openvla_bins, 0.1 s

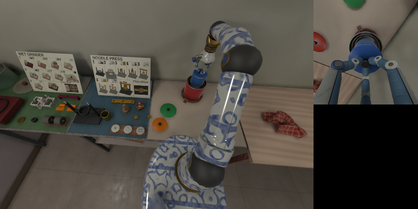R 287 -214 782, 0 54 84, 12 -84 54, 15, tips 0 -16 145, 14 7 145, -13 7 146. Base. Head 5 58. Camera 796, 0 -53 -85

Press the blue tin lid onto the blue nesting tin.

128 134 138 128 128 128 29 128 128 128 128 128 128 128 128 128 128 128 128 128 128
